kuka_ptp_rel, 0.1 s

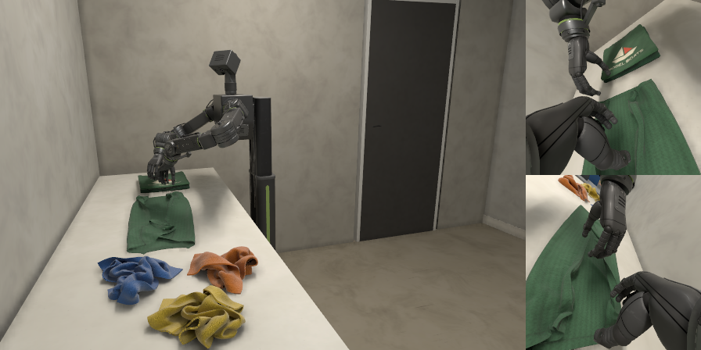R joints 56 21 -77 100 48 -60 17, 461 73 923, 0 -1 -100, 50 86 -1, 52, tips 13 7 104, 18 72 105, 3 72 105, -11 72 102, -23 74 92. L joints 55 70 -79 120 75 -46 -12, 411 210 922, -4 7 -100, -50 86 8, 43, tips 12 -12 104, 18 -67 105, 3 -68 106, -11 -68 102, -24 -70 92. Torso joints 790. Base. Camera 451 1971 1372, -27 -93 -24, -96 28 -2

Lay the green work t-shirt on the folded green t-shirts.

R: PTP_REL {A1 0.39, A2 -0.16, A3 0.10, A4 -1.16, A5 1.19, A6 0.51, A7 -1.50}
R: GRIP(54.1)
R: SET_index({index_x 0.0, index_y 0.9, index_z 0.0})
R: SET_middle({middle_x 0.0, middle_y 0.9, middle_z 0.0})
R: SET_ring({ring_x 0.0, ring_y 0.9, ring_z 0.0})
R: SET_little({little_x 0.0, little_y 1.0, little_z 0.0})
L: PTP_REL {A1 -0.07, A2 -0.79, A3 -0.05, A4 0.52, A5 -0.91, A6 -0.20, A7 0.71}
L: GRIP(45.6)
L: SET_thumb({thumb_x 0.0, thumb_y 1.4, thumb_z 0.0})
L: SET_index({index_x 0.0, index_y -0.9, index_z 0.0})
L: SET_middle({middle_x 0.0, middle_y -1.4, middle_z 0.0})
L: SET_ring({ring_x 0.0, ring_y -1.4, ring_z 0.0})
L: SET_little({little_x -0.1, little_y -1.7, little_z 0.0})
